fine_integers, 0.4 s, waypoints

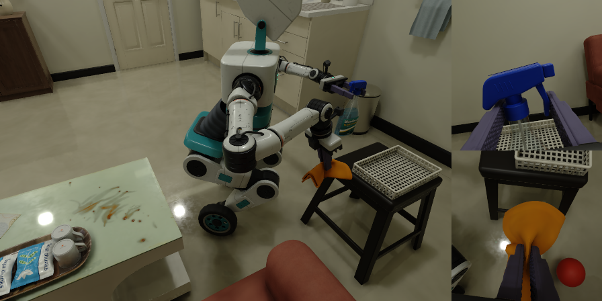R 364 -274 197, 28 20 -94, 60 -80 0, 10. L 497 105 318, 63 -78 0, -78 -63 0, 62. Base. Camera 187 -1094 822, -19 79 -59, 97 22 -2
36361,-27376,19745,-28373,-9537,-5023,997,49671,10515,31843,16898,-8109,16882,6182,0,0,0

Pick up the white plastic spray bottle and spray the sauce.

36294,-27458,19741,-28353,-9562,-5037,597,49632,10371,32005,16870,-8120,16920,5949,-2979,243,-1505
